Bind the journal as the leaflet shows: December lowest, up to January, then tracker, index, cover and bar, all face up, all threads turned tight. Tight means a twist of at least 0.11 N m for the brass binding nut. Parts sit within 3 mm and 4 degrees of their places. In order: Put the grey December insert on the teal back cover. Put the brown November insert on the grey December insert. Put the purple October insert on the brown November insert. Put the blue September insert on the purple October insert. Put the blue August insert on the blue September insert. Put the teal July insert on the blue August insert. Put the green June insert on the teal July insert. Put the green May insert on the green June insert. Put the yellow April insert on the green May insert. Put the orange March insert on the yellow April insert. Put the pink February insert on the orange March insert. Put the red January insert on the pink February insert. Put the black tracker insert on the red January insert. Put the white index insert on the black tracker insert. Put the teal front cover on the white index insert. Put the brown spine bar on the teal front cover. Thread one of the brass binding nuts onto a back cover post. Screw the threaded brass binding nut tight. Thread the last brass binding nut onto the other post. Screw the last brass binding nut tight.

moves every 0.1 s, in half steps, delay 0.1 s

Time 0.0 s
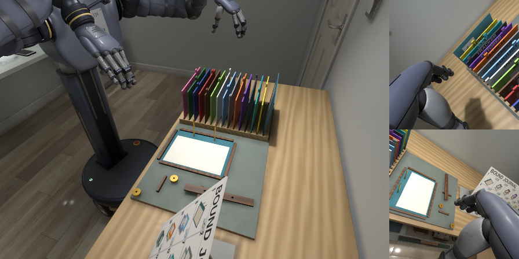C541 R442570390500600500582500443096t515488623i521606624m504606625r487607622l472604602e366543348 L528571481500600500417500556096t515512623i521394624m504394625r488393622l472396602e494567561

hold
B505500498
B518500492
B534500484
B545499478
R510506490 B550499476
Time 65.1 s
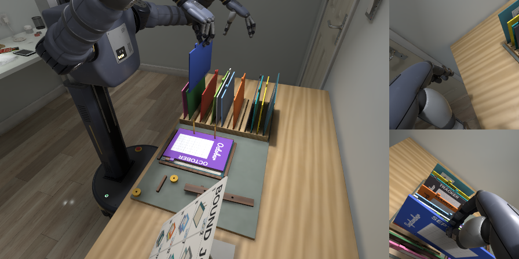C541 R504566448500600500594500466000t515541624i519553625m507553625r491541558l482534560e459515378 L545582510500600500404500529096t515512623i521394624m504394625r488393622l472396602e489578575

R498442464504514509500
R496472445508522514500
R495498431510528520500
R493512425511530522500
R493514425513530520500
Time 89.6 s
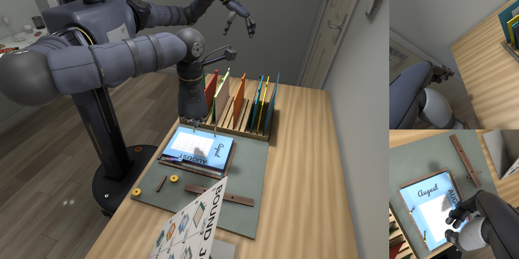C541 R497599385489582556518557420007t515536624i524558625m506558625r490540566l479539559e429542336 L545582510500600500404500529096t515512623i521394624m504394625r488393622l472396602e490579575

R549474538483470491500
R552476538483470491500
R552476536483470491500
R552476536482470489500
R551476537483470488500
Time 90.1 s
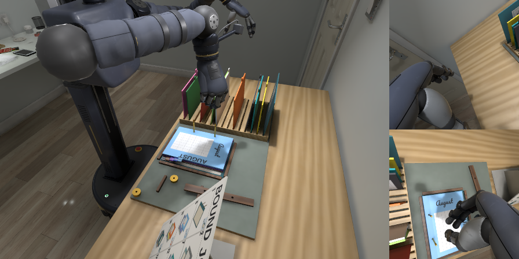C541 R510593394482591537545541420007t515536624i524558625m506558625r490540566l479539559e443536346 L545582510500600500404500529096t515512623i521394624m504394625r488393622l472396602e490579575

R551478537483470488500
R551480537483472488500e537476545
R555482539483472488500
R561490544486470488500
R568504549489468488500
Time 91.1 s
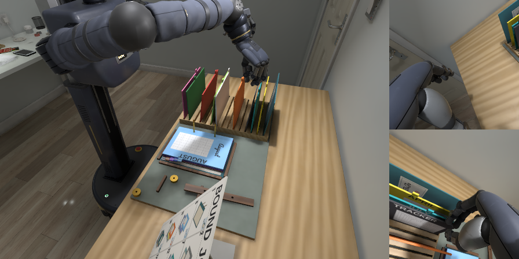C541 R545590417493600504588507453007t515536624i524558625m506558625r490540566l479539559e466534372 L545582510500600500404500529096t515512623i521394624m504394625r488393622l472396602e489579575

R550524540496482491500e525520539
R529520525498490494500e517516525
R511514514
R502506506
hold
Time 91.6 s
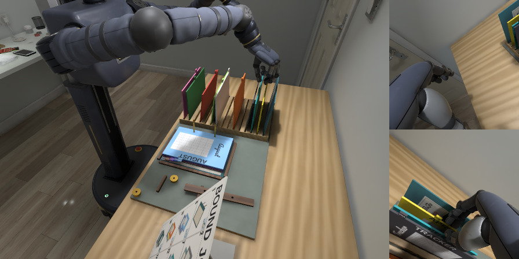C541 R556595427499600500594501466007t515536624i524558625m506558625r490540566l479539559e473539381 L545582510500600500404500529096t515512623i521394624m504394625r488393622l472396602e489578575

hold
R493500488498500491500
R485502474495500484500
R477502457492500476500
R472504451491500472500
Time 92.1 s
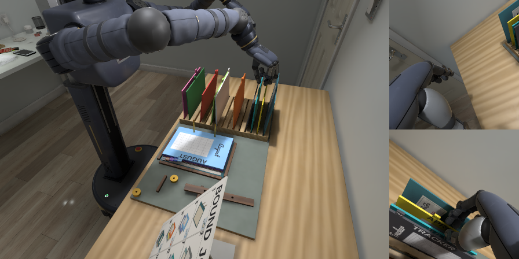C541 R555595424506600498594494466007t515536624i524558625m506558625r490540566l479539559e471538377 L546582510500600500404500529096t515512623i521394624m504394625r488393622l472396602e489578575

R477514460492500476500
R483522475495500484500
R492524489e494504489
R496520498
R492512503
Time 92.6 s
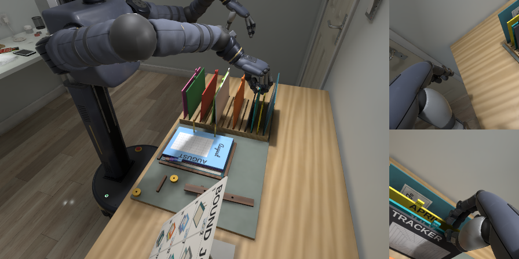C541 R551599415524597492591475467007t515536624i524558625m506558625r490540566l479539559e465538367 L545582510500600500404500529096t515512623i521394624m504394625r488393622l472396602e489578575

R485506506
R482506506t500497501
R482504506
R484496505t500495502
R489488506
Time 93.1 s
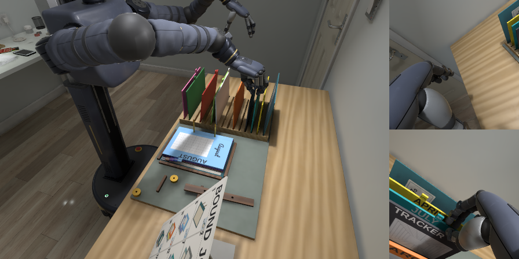C541 R547600417524597492591475467004t515539623i524558625m506558625r490540566l479539559e465538367 L545582510500600500404500529096t515512623i521394624m504394625r488393622l472396602e489579575

R503478510500500507500
R516474521502500513500t500501500
R531480531507500520500
R540490540511500527500
R538496537509500526500e531508554
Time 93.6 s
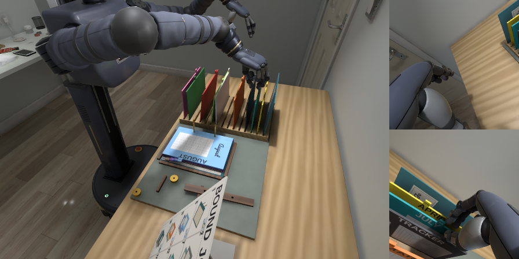C541 R549596421515599495593484466008t515535625i524558625m506558625r490540566l479539559e467536371 L545582510500600500404500529096t515512623i521394624m504394625r488393622l472396602e489579575

R528498527506500518500e521502544
R512498513504500509500e511504522
R502498503
hold
hold
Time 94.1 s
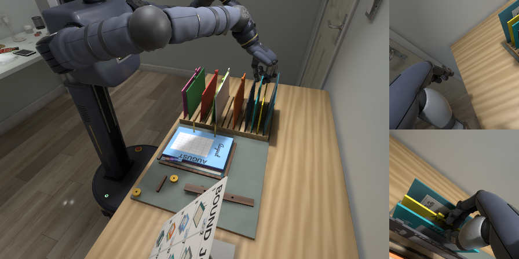C541 R555595427500600500594500466007t515536625i524558625m506558625r490540566l479539559e472538380 L545582510500600500404500529096t515512623i521394624m504394625r488393622l472396602e489578575

hold
hold
R500506500499500498500
R500514500
R501518502498498501500
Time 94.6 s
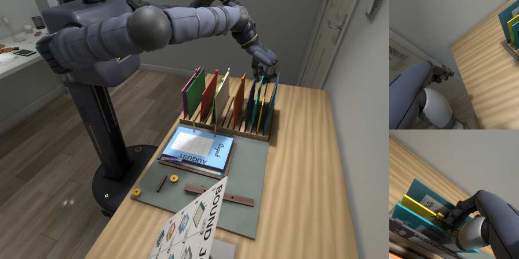C541 R555595427501600500594499466007t515536625i524558625m506558625r490540566l479539559e472538380 L545582510500600500404500529096t515512623i521394624m504394625r488393622l472396602e489578575

R503516500
R506512498
R511508494
R515504494
R514502495
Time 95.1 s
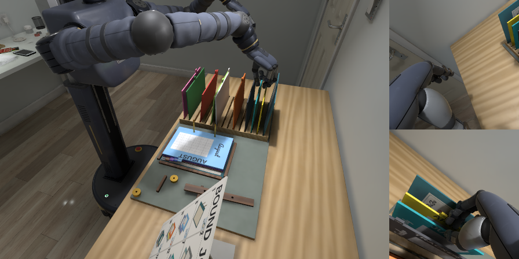C541 R556599427500600499594500467007t515536625i524558625m506558625r490540566l479539559e473540381 L545582510500600500404500529096t515512623i521394624m504394625r488393622l472396602e489578575

R496504501
R479506506
R481508505
R491512502
R498516501
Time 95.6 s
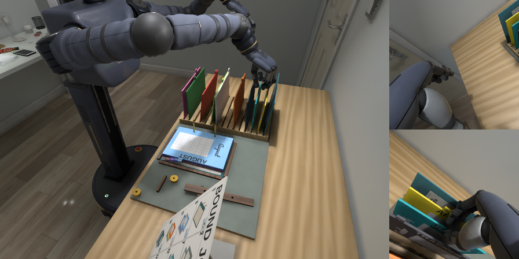C541 R555601427500600499594499467007t515536625i524558625m506558625r490540566l479539559e473541380 L545582510500600500404500529096t515512623i521394624m504394625r488393622l472396602e489578575

R503516500
R500514500
R500510500
R500506500
R500502500e500494503
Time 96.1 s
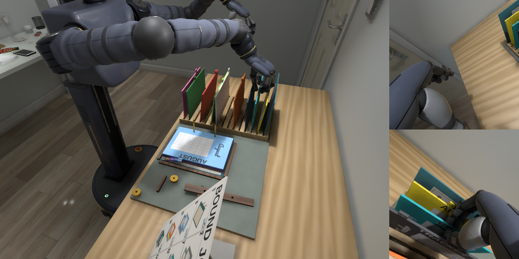C541 R555604427500600499594500467007t515536625i524558625m506558625r490540566l479539559e473543380 L545582510500600500404500529096t515512623i521394624m504394625r488393622l472396602e489578575

hold
Rm500501501
Rt500505500i500497501m500497501
Rt500506499i500496500m500496500
Rt500506500i500495500m500495500
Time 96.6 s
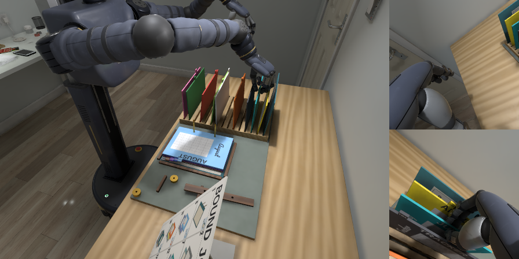C541 R555605427500600499594500467006t515536625i524557625m506557626r490540566l479539559e473542380 L545582510500600500404500529096t515512623i521394624m504394625r488393622l472396602e489578575

Rt501507498i499496499m500497499
Rt502520492i498490496m499491495r500500498l500500498
Rt504532483i496485493m499485491r500500497l501500497
Rt505535480i496483491m498483489
Rt505535481i496482491m498483490r500500497l501501497
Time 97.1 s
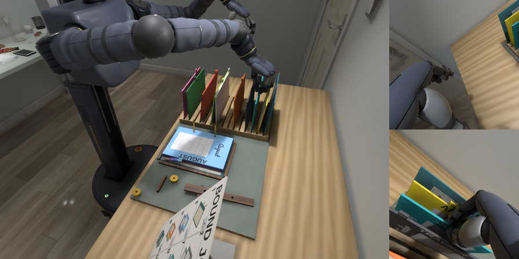C541 R555605427500600499594500467000t515541624i523554625m507554625r490540563l479539557e473542380 L545582510500600500404500529096t515512623i521394624m504394625r488393622l472396602e489578575

Ri495482492r500500497
Rl500500498
Rr500500497l500500498
Rl502498502
Rt503535481
Rm497484491
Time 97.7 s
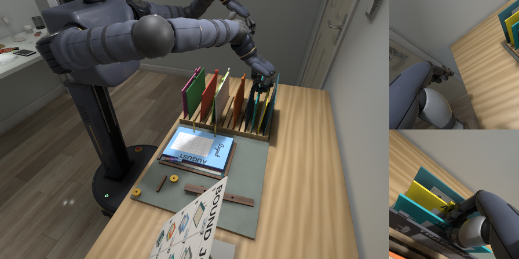C541 R555605427500600499594499466000t517540624i527553625m508553625r490540559l479539554e473542380 L545582510500600500404500529096t515512623i521394624m504394625r488393622l472396602e489578575

Rl501498503
Ri492483491
Rl502498503
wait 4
R499492498
R499480498
R498462501
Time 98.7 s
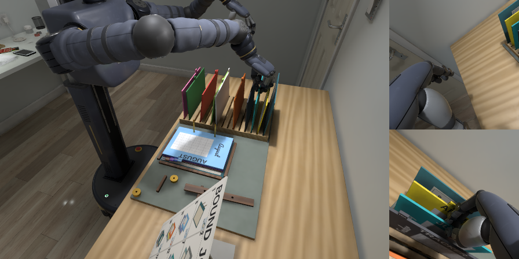C541 R555604427500600499594500467000t516540624i525553625m508553625r491540559l481535559e473542380 L545582510500600500404500529096t515512623i521394624m504394625r488393622l472396602e489578575

R498444501
R498422501
R500404500e486454508
R500392500
R498388501
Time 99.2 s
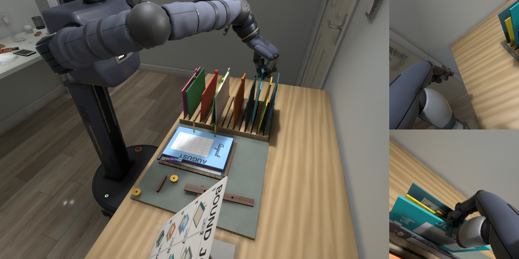C541 R555588427500600500594500467000t516541624i525553625m508554625r491540559l481535559e471534381 L545582510500600500404500529096t515512623i521394624m504394625r488393622l472396602e489578575

R498390501
R496396498500502500500e490458523
R490414490502506503500e485460516
R480436480503512508500
R468466464505518514500
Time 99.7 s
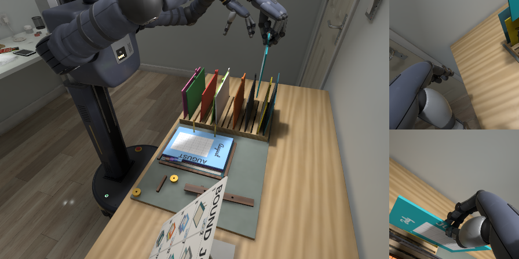C541 R554560427499600500594501465000t516541624i525553625m508554625r491540559l481535559e468523385 L545582510500600500404500529096t515512623i521394624m504394625r488393622l472396602e489579575

R458492451509524518500
R453508445513528520500
R451512442513528520500
R449516443513528520500
R448518444513528520500e478504454
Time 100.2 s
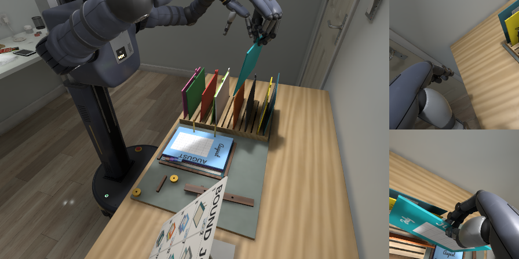C541 R542557415485598511582518446000t516541624i525553625m508554625r491540559l481535559e463522378 L545582510500600500404500529096t515512623i521394624m504394625r488393622l472396602e489579575

R450518445515528519500e474506452
R452518444516528518500e472510451
R449520443516528518500
R446520443518528517500
R446518443519528515500
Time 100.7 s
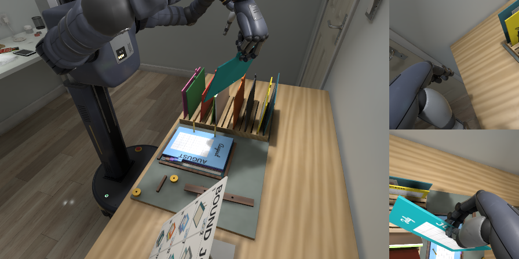C541 R528562400474592530561539431000t516541624i525553625m508554625r491540559l481535559e456524364 L545582510500600500404500529096t515512623i521394624m504394625r488393622l472396602e489579575

R448516442518528514500
R449516443520528513500
R448518444521528511500e449522446
R448524444521528511500e442526446
R446532443522528509500e437532447
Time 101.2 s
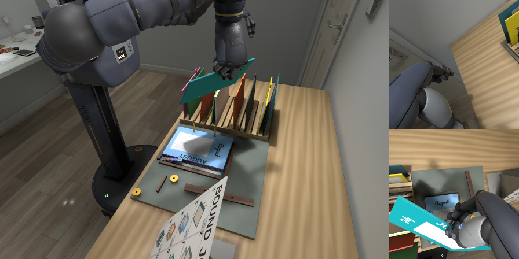C541 R514567386475581553536559427000t516541624i525553625m508554625r491540559l481535559e444531349 L545582510500600500404500529096t515512623i521394624m504394625r488393622l472396602e489578575

R445544441522528509500
R444550442523528507500
R446550446522528506500
R447548447524528505500
R450544450522528503500
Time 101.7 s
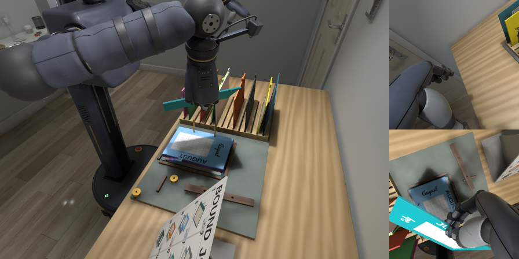C541 R501577373485568572515574434000t515541624i525553625m508554625r491540559l481535559e425542335 L545582510500600500404500529096t515512623i521394624m504394625r488393622l472396602e490579575

R455542454524528502500
R469540469523526500500
R481540482523526500500
R490542493523528497500
R495546496523528497500
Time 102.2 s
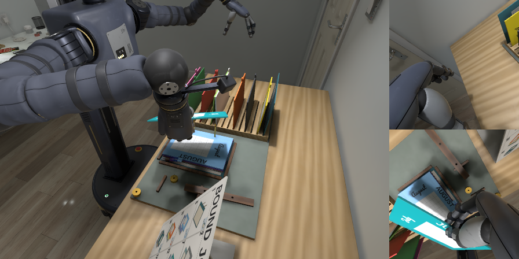C541 R491589362507548587497588452000t515541624i525553625m508554625r491540559l481535559e407553329 L545582510500600500404500529096t515512623i521394624m504394625r488393622l472396602e490579575

R494548499525528496500
R496550498525526493500
R497554500527518492500
R497556500527512492500
R499548498521506494500
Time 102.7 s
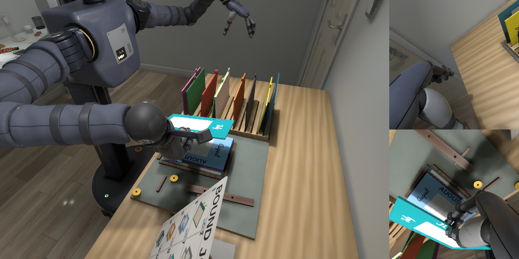C541 R490601362530526592493597475000t515541624i525553625m508554625r491540559l481535559e397560328 L545582510500600500404500529096t515512623i521394624m504394625r488393622l472396602e490579575

R499534498514502495500
R500516500e500500497
R500504500502500499500e499496498
Re500498500
hold
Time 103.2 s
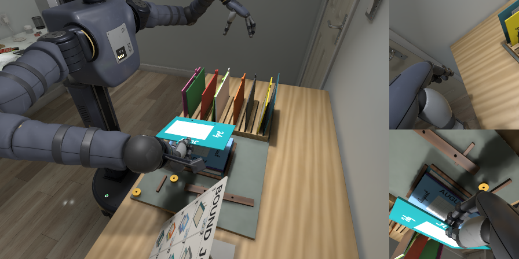C541 R490609362533514593496599486000t515541624i525553625m508554625r491540559l481535559e396562328 L545582510500600500404500529096t515512623i521394624m504394625r488393622l472396602e489578575

R500500503
R502504509505498504500
R505510516509498508500
R507516522509498508500
R508518527508498507500
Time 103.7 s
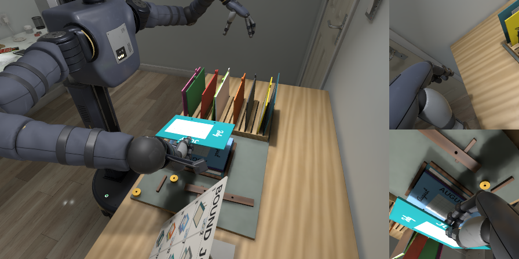C541 R491609363532513594494599488000t515541624i525553625m508554625r491540559l481535559e398562328 L545582510500600500404500529096t515512623i521394624m504394625r488393622l472396602e489578575

R507518525508498504500
R505518519
R503516510
R500516503502500499500
R500518500
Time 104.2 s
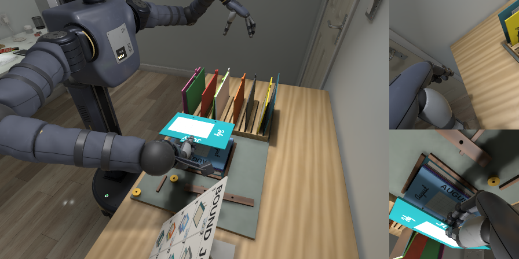C541 R493614369530509595490599494000t515541624i525553625m508554625r491540559l481535559e402564328 L545582510500600500404500529096t515512623i521394624m504394625r488393622l472396602e489578575

R500516500
R501514502
R501510502
hold
hold
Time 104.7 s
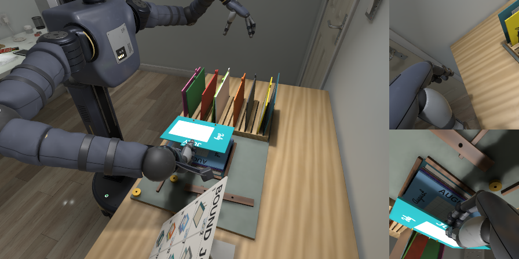C541 R493618369530508595490599495000t515541624i525553625m508554625r491540559l481535559e403565328 L545582510500600500404500529096t515512623i521394624m504394625r488393622l472396602e489578575

hold
R500500503497500500500t502519492i497491496m498491495l500500501
R501500504492500499500t501500500i500499500m500499500l500501500e499488498
R500504507483502501500t500499500i500502500m500501500l501500500
R503508510477502503500t500498500i500503500m500503500l501500500
R503516510471502505500t500498500i500503500m500504500
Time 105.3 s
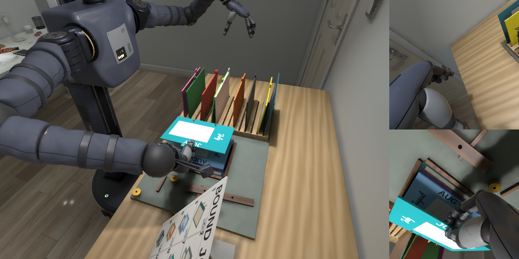C541 R493619369531514594490599488001t516538625i525554625m508555626r491541559l481536559e402563328 L545582509500600500404500529096t515512623i521394624m504394625r488393622l472396602e489579575

R502522506465502504500i500502500
R498524501468500504500t500499500
R498522497474500505500
R498522497475500507500i500500499
R498520494478500507500
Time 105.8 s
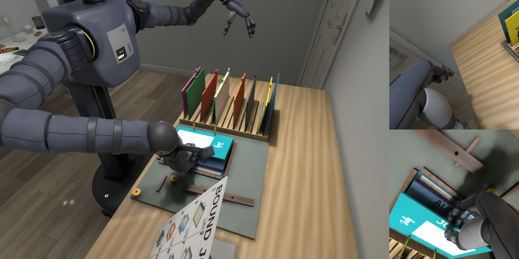C541 R493625371531538587487592464007t515536625i525557625m508558626r491540559l481535559e404561328 L545582510500600500404500529096t515512623i521394624m504394625r488393622l472396602e489579575

R497514490484500505500
R495510484491500504500
R491506479495500504500i500499500
R490502477
R490498477r500500501
